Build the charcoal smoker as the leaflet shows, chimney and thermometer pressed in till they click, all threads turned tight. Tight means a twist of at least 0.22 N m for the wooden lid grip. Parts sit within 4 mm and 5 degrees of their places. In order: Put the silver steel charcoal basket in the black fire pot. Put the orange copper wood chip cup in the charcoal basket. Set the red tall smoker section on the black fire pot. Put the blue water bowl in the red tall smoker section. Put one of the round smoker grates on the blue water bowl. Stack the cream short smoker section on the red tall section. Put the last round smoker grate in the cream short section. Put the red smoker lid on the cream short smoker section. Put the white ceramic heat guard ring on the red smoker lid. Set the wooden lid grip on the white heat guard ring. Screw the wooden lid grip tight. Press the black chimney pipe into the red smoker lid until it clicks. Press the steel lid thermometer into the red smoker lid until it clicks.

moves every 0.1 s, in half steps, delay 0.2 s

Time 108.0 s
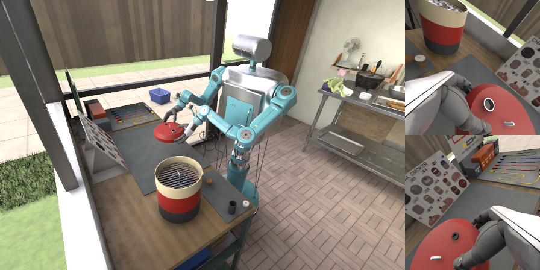C533 R453662535488552416423549541081t515499625i521595625m504595625e514659623 L471663503422552535507451587080t515501625i521406625m504405625e565642468

R529448413 L515444441m500512500e525480449
R531450411 L517448441e529478449
R531454411496496500500 L517450439i499509501
R533454410 L517452439
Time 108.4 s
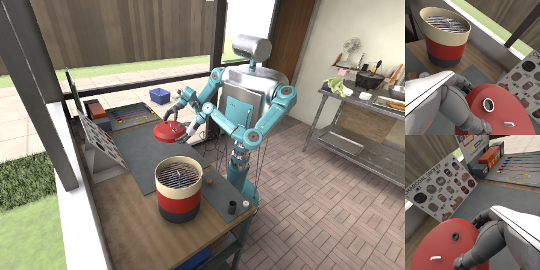C533 R457653522488552416423549541081t515499625i521594625m504595626e502661606 L474653490422552535507451587080t515501625i521406625m504405625e570637456

R537458410 L521454439i500509501
R539458410494494498500 L523456439502508504500e538478454
R541460410m501489499 L525458439e542476454
R541462410 L527460437
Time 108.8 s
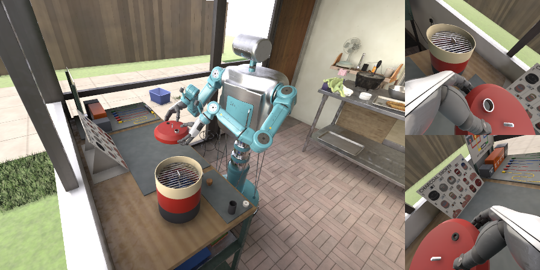C533 R462644506487552416423548542080t515499625i521594625m504595626e495660584 L479644474422552535507451587080t515501625i520406625m504405625e577633446

R545464410e488468415 L529460437
R547466410e472454430 L531464440
R549468410e447430443 L533466440m501512500
R551470411i500490502e443416447 L533466440
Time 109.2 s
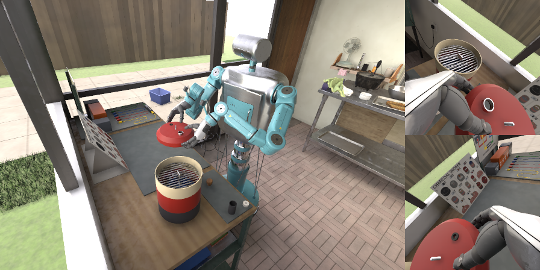C533 R470635488487552415423549542080t515499625i521594625m504594625e492655565 L487636455422552536508452587080t515501625i521406625m504405625e586628437

R551472415496496498500e461422442 L535468442
R555474415e487434433 L539472442i501509501
R557474415i500489501e508446430 L541474442
R559476415e528460429 L543476440
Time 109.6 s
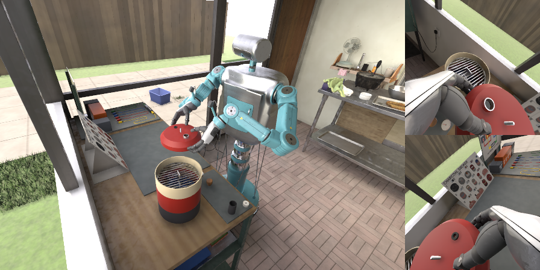C533 R478630472486552416424549543081t515499625i521595626m504595625e482640553 L495630439422552536508451587080t515501625i521406625m504405625e598624431

R562478417e540468430 L543478442
R564482417i500489500m500489500e543468434 L545480442502508502500
R566482417e535452440 L547482444
R568486419e529440445 L549486446
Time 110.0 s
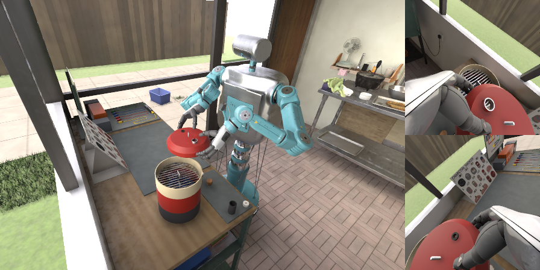C533 R489625456486552416424549543080t515499625i521594626m504594625e487630539 L506625424423552536508451587080t515501625i522406625m504405625e610620427

R568490423e531438450 L549490448i500509501
R564498431e532448458 L544498456
R553506443494496498500e532466468 L534508470
R538508460e525484479 L519510487
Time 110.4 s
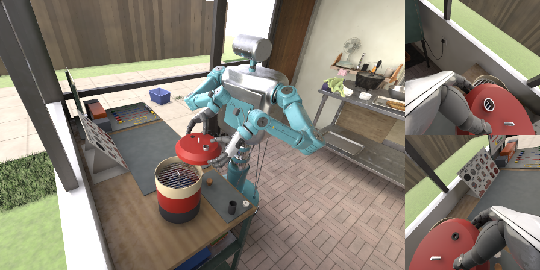C533 R501624442486552416424549543080t515499625i521594625m504594625e493619527 L518623409423552536509452587080t515501625i521406625m504405625e621617426

R523504477 L504506502m500513500
hold
hold
Ri501490501
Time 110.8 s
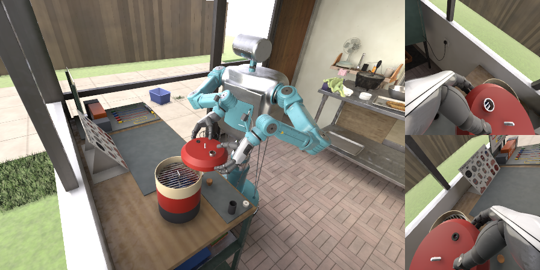C533 R506625437485552416424549543080t515499625i521594625m504594625e498614522 L523625404423552537509452587080t515501625i521406625m504405625e627616426

B500502499
Li499508502 B501510491
B502524476
Rm500489501 Li500508501 B504538463
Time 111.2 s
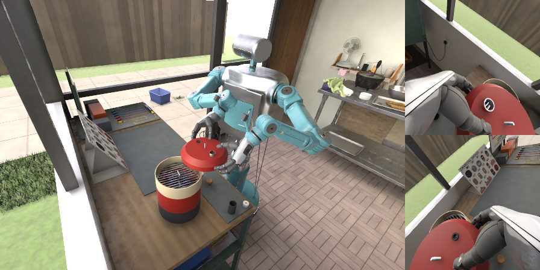C533 R506625437486552416424549543080t515499625i521594625m504594625e498614522 L523625404423552537509452587080t515501625i521406625m504405625e628616426

B504544458
B504539462
Lm501513499 B503526474
Ri500490502m500489500 Li500509500
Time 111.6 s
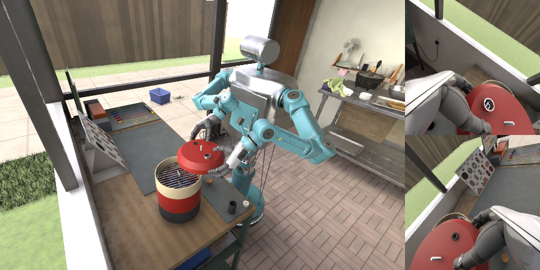C533 R503626432476552418429549551080t515499625i522594625m504595626e504615519 L517625398428552545518452586080t515501625i521406626m504405625e624616411

hold
hold
R509496490496494500500i499490501
R509498486 Li501507501
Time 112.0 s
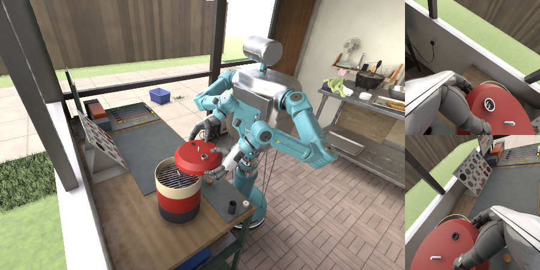C533 R502625432474552418431549553081t515499625i522595626m504595626e507614518 L514625397429552547521452585079t515501625i521407625m504406625e621616404

Rm500489499 Lm501511500
Ri500489500
Li500507501
hold
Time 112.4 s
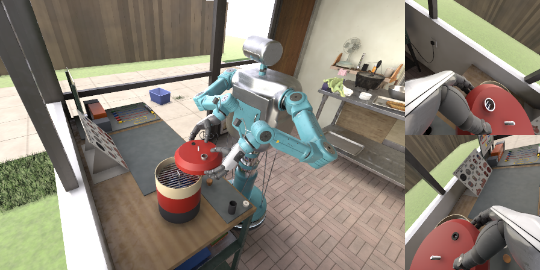C533 R502625432474552419431549553080t515499625i521594626m503594625e507614518 L514625397429552547521452585079t515501625i521406625m504406625e621616404

Ri500491501
Rm501490500
hold
Rm501490500 Lm500512501
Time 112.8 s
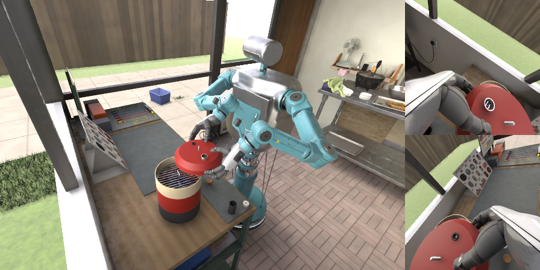C533 R502625432474552419431549553080t515499625i521594625m503594625e507614518 L514625397429552547521452585080t515501625i521406625m504406625e621616404

Rm501490500
hold
Ri501491501 Lm500512500
hold
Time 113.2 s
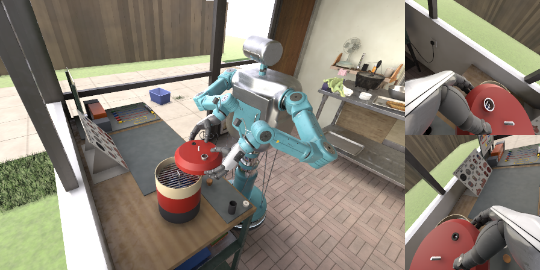C533 R502625432474552419431549553080t515499625i521594625m504594625e507614518 L514625397429552547521452585080t515501625i521406625m504405626e621616404

R499500486m501490500 L483500513
R477508479i500491501e490490505 L462508508
R453516474e480478509 L438518501506506502500
R436520469496494498500e477472511 L422524498
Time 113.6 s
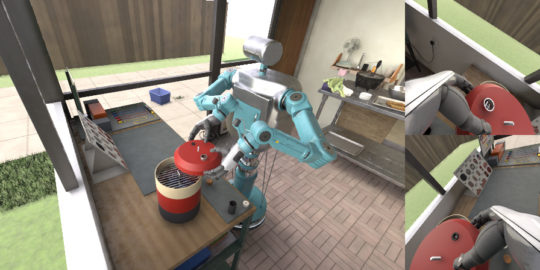C533 R501626432474552418431549553080t515499625i522594625m504594625e507614518 L513626397429552547521452585080t515501625i521406625m504405626e621617404

R436522469498494498500e482472509 L420524498504504500500
R445520471e488476505 L430520500m501513499
R461516476e492482502 L446518503
R479516481i499491501e496490502 L464516508
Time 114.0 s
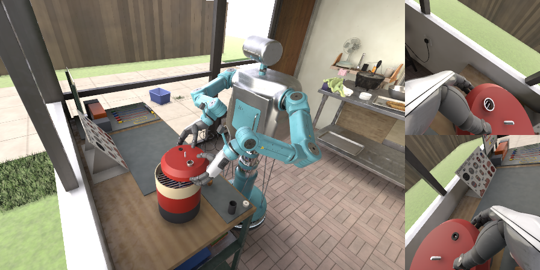C533 R488630428474552419431548553080t515499625i522594625m504595625e502609520 L501630393430552548521450584080t515501625i521406625m504405626e608618406

R495518486 L477518513i500507500
R505516488 L487518515
R509518488 L491520518
R507518486 L491518516
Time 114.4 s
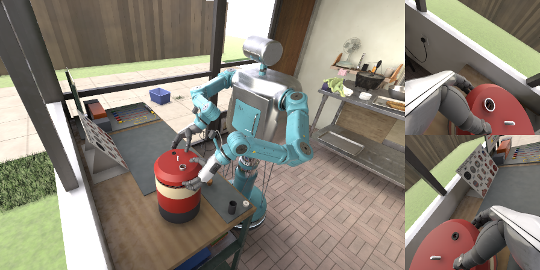C533 R481635426474553419431548553080t515499625i521594625m504595625e501607521 L494635391430552548520450584079t515501625i521407625m504406625e601619408

R507514486 L489514515
Lm500511500
Rm501490499 Li500505501m500510500
Li500504501
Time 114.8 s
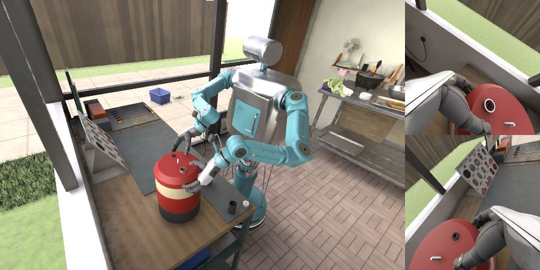C533 R481638426474553419431548553080t515499625i521594625m504594625e502609521 L494638391429552548521451585078t515501625i521408625m504407625e601621409

hold
R509498490m500490500 L493502516i499504501m500509501
R502498508 L500502498i499503501
R494498530496494498500e470520534 L511500479
R486496541502486498500e463526548 L538490472498506496500i500502500m500506500
R482494543508476500500i500501499m500503500e461524554 L563478479493506488500i501498500m500499500
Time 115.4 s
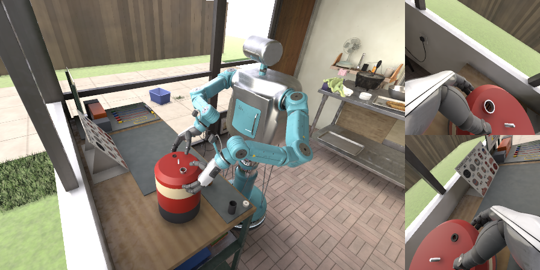C533 R481638428475552418430549552075t515499625i521590626m504589625e500610522 L494638390430552549522450584076t515501625i520409626m504411626e601621409

R484488541512468503500i501507499m500508500e459510556 L584478500489506483500i501496499m500492500
R484488541514464503500i501508499m500508500 L595488519485508479500m500492500
R484486539514464505500m500505500 L601500529483508479500m500494500
R486488539514464505500i500502500 L600512535483508479500i500499500
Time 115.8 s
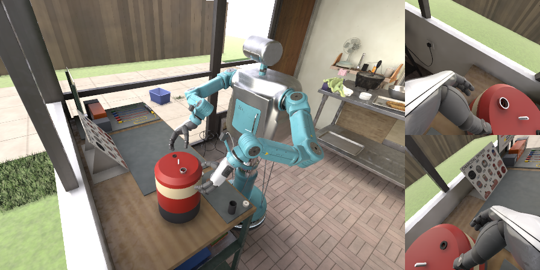C533 R478637436490557418421545541076t515499625i521591625m504591625e493614532 L508635388437561548521454586077t515501625i521407626m504410626e609618406

R486490539512464507500 L596530537483508479500
R486492539512464507500 L592542537483510481500
R486494539512464509500 L586554537483510481500
R488496539511466511500 L580562534481508481500
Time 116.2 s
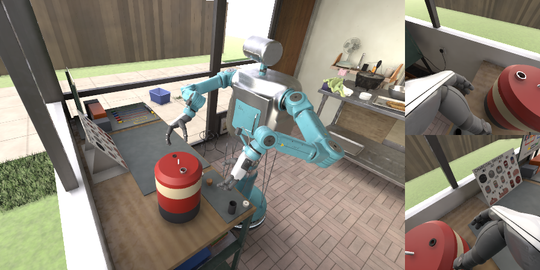C533 R476635445508564424411538523080t515499625i521594625m504594625e485612544 L529639395449575542519463591080t515501625i521406625m504406626e627615404

R486502539509466511500e481488553 L574570532481508483500
R486506539509464511500 L570574532481508483500
R488508537507464512500 L567580530479508485500
R490512538507466512500 L563584529479508485500
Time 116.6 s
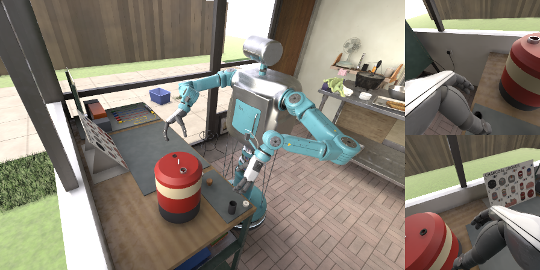C533 R474635454521571433405530502080t515499625i521594625m504594625e481610555 L547653401461586533521473594080t515501625i521406625m504406626e642612406

R490516536505466512500 L559586527479508485500
R488520533503464512500 L555588525479508487500
R490522534503464514500 L549588523479506489500
R490524532501464514500 L543584520479506489500
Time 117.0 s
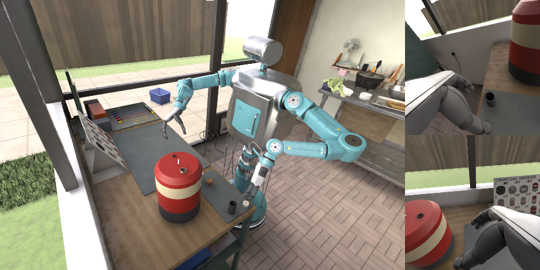C533 R472638462530576443405522478080t515499625i521594625m504594625e479610565 L560671407472594520524486596080t515501625i521406625m504406626e651610409

R490526530501466514500 L531570516482506491500e496526506
R491530528499466514500 L520554509486504495500
R493532526497464514500 L508530502492502498500
R495534524497464514500 L504512502
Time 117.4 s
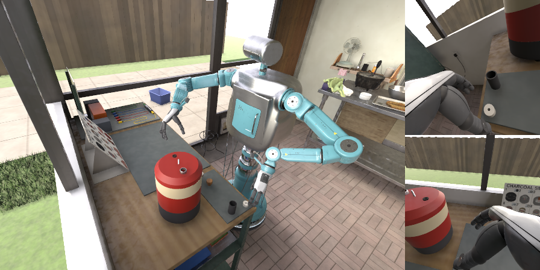C533 R470643469536581453412512455080t515499625i521594625m504594625e478612575 L568688410479597508528498596080t515501625i521406625m504406626e652615411

R495534520495466514500e501502524
R495534514495468512500e501504518
R496524508498480508500
hold
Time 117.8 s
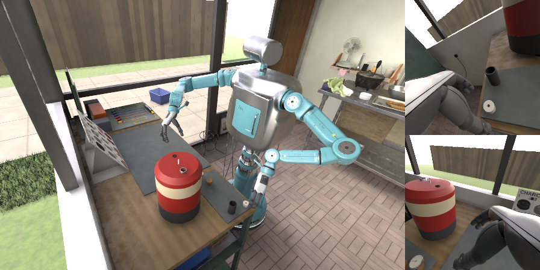C533 R469649473538583459424504436080t515499625i521594625m504594625e479613581 L569690410480598506528500596080t515501625i521406625m504406626e652617411

hold
R502500500500500500500
hold
R500500500 L496508500t500496500i500505500m500504500
L486522503t500490500i500510500m500510500
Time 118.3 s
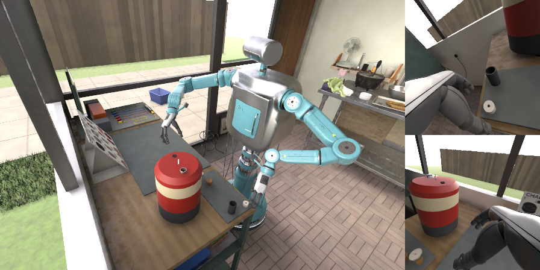C533 R469653474539584462430500429080t515499625i521594625m504594625e479614582 L569690410480598506528500596080t515501625i521406625m504406626e652617411

L482534505t500489500i500512500m500511500
L482538505t500489500i500511500m500512500
L484538503t500491500i500505500m500505500
L490534503t500497500i500504500m500505500
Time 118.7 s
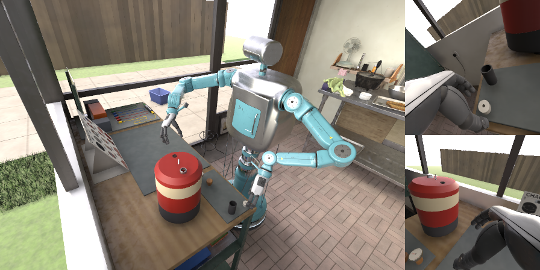C533 R469653474539584462430500429080t515499625i521594625m504594625e479614582 L567694411480598506528500596062t515492625i521415626m504415626e649622412

L494526502t500498500
L498514502500498500500i500503500m500502500
Li500501500
Lt500499500
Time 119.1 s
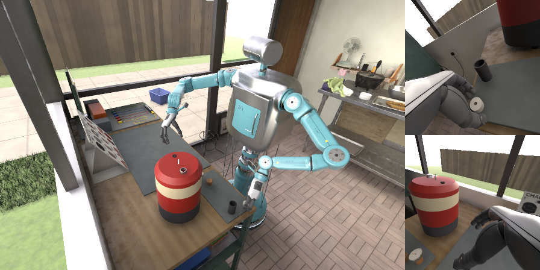C533 R469653474539584462430500429080t515499625i521594625m504594625e479614582 L564702411480598506528500596048t516485625i521422626m504422626e646627413

hold
Lt500498500i500503500m500503500
Lt500492500i500508500m500509500
Lt500488500i500513500m500513500
Lt500488500i500506500m500512500
Lt500495500i500506500
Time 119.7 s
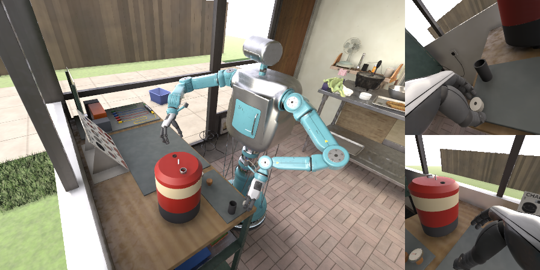C533 R469653474539584462430500429080t515499625i521594625m504594625e479614582 L564702411480598506527500596037t516480625i521429626m505427626e646628413

Lt500499499i500503499m500501499
Lt500495498i500506498m500502498
Lt501489497i500508498m500503499
L500498498t501487497i499508498m500503499
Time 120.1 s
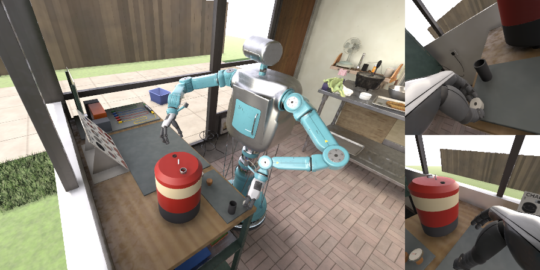C533 R469653474539584462430500429080t515499625i521594625m504594625e479614582 L564702411480598506527500596025t516475625i521434626m505434626e646628413

L498478498t501487497i499508498m500504499
L492456498500502500500i499509498
L482434497500506500500
L472420497500508500500
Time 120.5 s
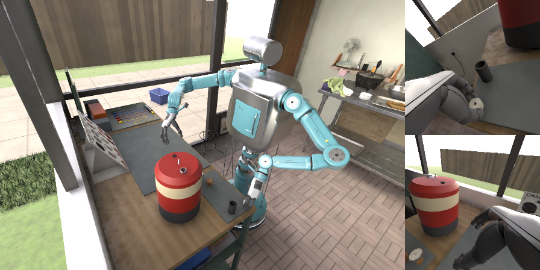C533 R469653474539584462430500429080t515499625i521594625m504594625e479614582 L564699411480598506528500596023t515473624i521435625m504435625e646627413

L460408496500508500500
L452402494500508500500e471478482
L446402493500510500500e463480482
L444402493500510500500
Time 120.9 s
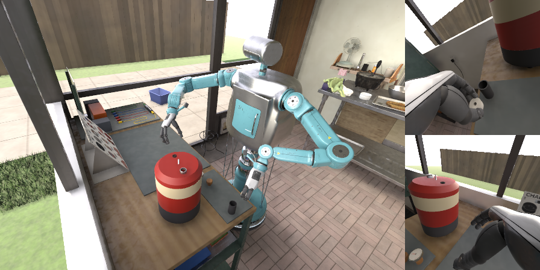C533 R469653474539584462430500429080t515499625i521594625m504594625e479614582 L557681411480598507533500595023t515473624i521436626m504435625e645622410

R500500500 L442404493500510500500
L440406493500510500500
L436408493500510500500
L434410493500508500500
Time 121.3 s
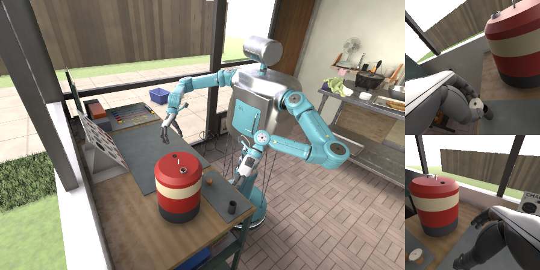C533 R469653474539584462430500429080t515499625i521594625m504594625e479614582 L545661409481598508539500592023t515473624i521436626m504435625e636619407

L430414492500508500500
L426418492500510500500e418476494
L422420490500510500500
L418424490498510500500
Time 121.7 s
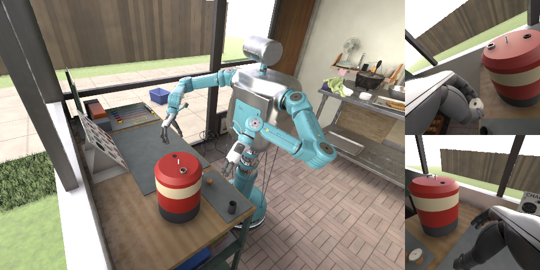C533 R469653474539584462430500429080t515499625i521594625m504594625e479614582 L531642408482598510545499589023t515473624i521436626m504435625e621618405

L412432489498508502500
L408440489500508502500
L402450489500510502500
L400462489498510502500
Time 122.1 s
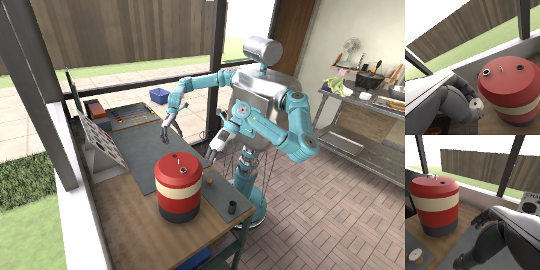C533 R469652474539584462430500429080t515499625i521594625m504594625e479614582 L513627405483598511551500586023t515473624i521436626m504435625e602611405

L406480489498508502500
L418498490498506502500
L436516491498504502500
L452526492498504502500
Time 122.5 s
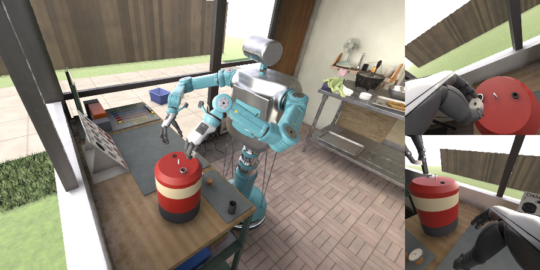C533 R469652474539584462430500429080t515499625i521594625m504594625e479614582 L496620404484598512557499582023t515473624i521436626m504435625e584604412

L474520495
L490510497
hold
hold
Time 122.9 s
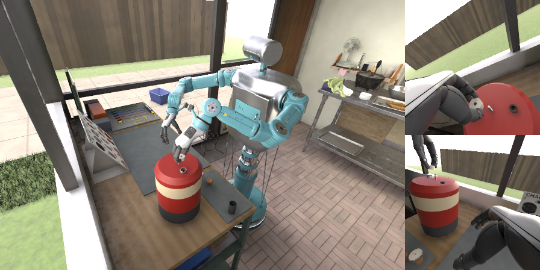C533 R469653474539584462430500429080t515499625i521594625m504594625e479614582 L485624402484598512559500580023t515473624i521436626m504435625e576603417

hold
L491500514502500502500
L483502525
L483508525
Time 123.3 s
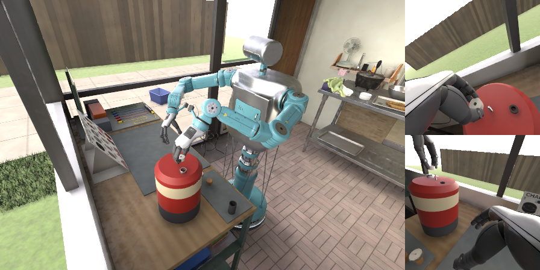C533 R469652474539584462430500429080t515499625i521594625m504594625e479614582 L485624402483598512559500581023t515473624i521436626m504435625e576604417

L489512515
L496516506502500500500
L500518502e504502496
L500518500
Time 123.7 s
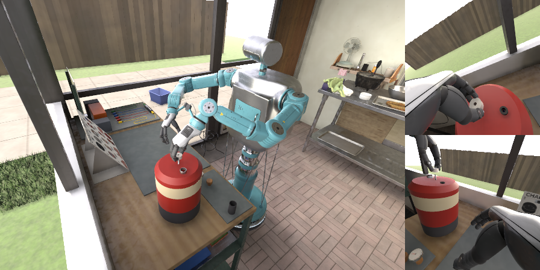C533 R469653474539584462430500429080t515499625i521594625m504594625e479614582 L482626407482598513559500581023t515473624i521436626m504435625e574605419

L500514500
L500510500
hold
hold
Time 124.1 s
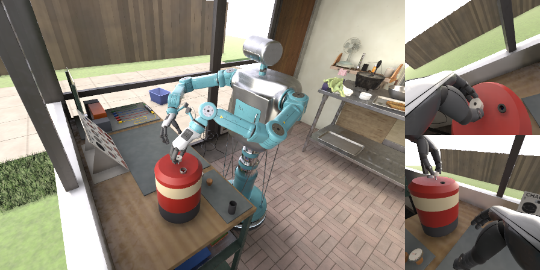C533 R469652474539584462430500429080t515499625i521594625m504594625e479614582 L482629407482598513559500581023t515473624i521436626m504435625e575606418

hold
L500512500
L500522500
L500522500
L500516500
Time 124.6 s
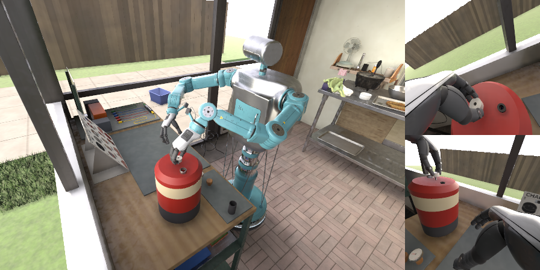C533 R469652474539584462430500429080t515499625i521594625m504594625e479614582 L482630407482598513559500581023t515473624i521436626m504435625e575606418

hold
hold
hold
R519498489504496504500t500503499i500494500m500494500 L500500500500504500500t501494499i500505499m500502500
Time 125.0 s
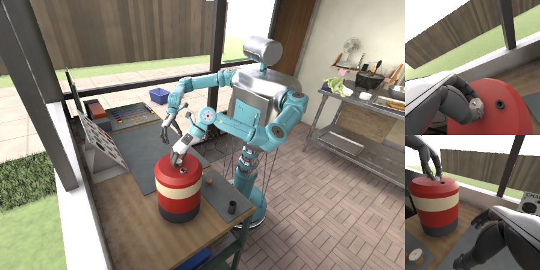C533 R469652474539584462430500429080t515499625i521594625m504594625e479614582 L482634407483598514559499581023t515473624i521436626m504435625e575608418

R537498476508492508500t500509499i500489500m500489500 L500500498500508500500t500501500i500501500m500501500
R554510465511490513500t500510500i500488500m500488500 L500500498500510500500i500499500m500499500
R564526457513490515500t500510500i500495500m500495500 L502496498500510500500t500501500i500498500m500498500
R571536454513488517500t500505500i500496500m500497500 L504478498t500501500i500497500m500497500
